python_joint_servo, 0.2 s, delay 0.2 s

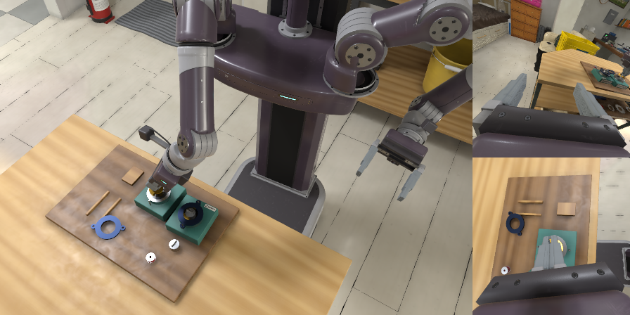R joints -26 13 79 48 138 -55 135, 446 -139 89, 13 -54 -83, -98 -17 -5, 3. L joints 104 60 18 132 -104 -66 157, 226 341 120, 96 -17 -24, -14 -98 12, 94. Torso joints 724. Base. Camera 827 285 876, -54 -28 -79, -45 89 -1
right.servo_j([-0.446, 0.236, 1.377, 0.838, 2.415, -0.966, 2.363])
right.gripper.move(0.003)
left.servo_j([1.815, 1.046, 0.316, 2.306, -1.813, -1.151, 2.742])
left.gripper.move(0.094)
torso.move(0.724)
base.move(0.000, 0.000, 0.000)

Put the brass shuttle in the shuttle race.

right.servo_j([-0.444, 0.259, 1.379, 0.826, 2.408, -0.954, 2.373])
right.gripper.move(0.000)
